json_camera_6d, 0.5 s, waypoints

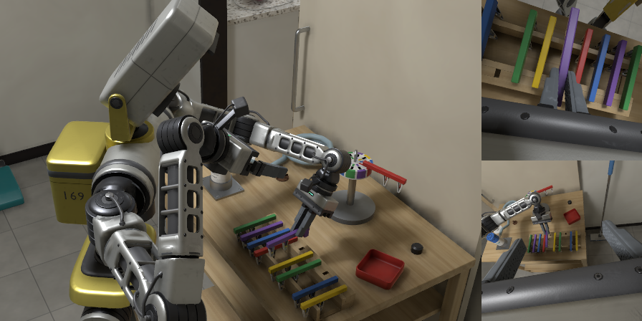R 33 -8 1256, 62 15 77, 64 47 -61, 110. L 149 181 1763, -45 87 23, -55 -46 69, 11. Base. Camera 1236, 1 -83 -55
{"right": {"position": [0.033, -0.008, 1.256], "rotation": [0.455, -0.868, -0.199, 0.635, 0.472, -0.611], "gripper": 0.110}, "left": {"position": [0.149, 0.181, 1.763], "rotation": [-0.703, -0.182, -0.688, -0.554, -0.465, 0.690], "gripper": 0.011}, "base": [0.000, 0.000, 0.000]}

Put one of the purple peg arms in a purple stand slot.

{"right": {"position": [0.033, -0.008, 1.256], "rotation": [0.455, -0.868, -0.198, 0.635, 0.472, -0.611], "gripper": 0.110}, "left": {"position": [0.233, 0.104, 1.782], "rotation": [-0.369, -0.020, -0.929, -0.897, -0.252, 0.362], "gripper": 0.000}, "base": [0.000, 0.000, 0.000]}
